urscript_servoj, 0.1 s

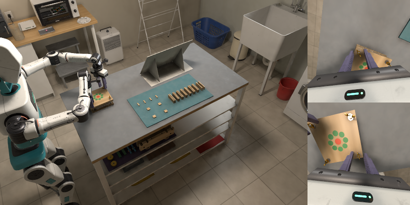R joints 82 2 -82 77 80 -96 92, 460 49 937, 0 0 -100, -31 -95 0, 42. L joints 85 25 -84 63 -96 91 -112, 590 189 937, 0 0 -100, 52 -86 0, 42. Torso joints 388. Base. Camera 331 -1210 2132, 31 63 -72, 88 -47 -4
servoj([1.4233, 0.0349, -1.4252, 1.3400, 1.3955, -1.6737, 1.5994]) # right
rq_move(171) # right
servoj([1.4855, 0.4382, -1.4644, 1.0956, -1.6756, 1.5945, -1.9479]) # left
rq_move(172) # left
set_torso([0.388])
set_base([0.000, 0.000, 0.0000])

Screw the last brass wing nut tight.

servoj([1.4293, 0.0341, -1.4194, 1.3435, 1.4005, -1.6813, 1.6047]) # right
servoj([1.4925, 0.4391, -1.4621, 1.0979, -1.6724, 1.6018, -1.9466]) # left
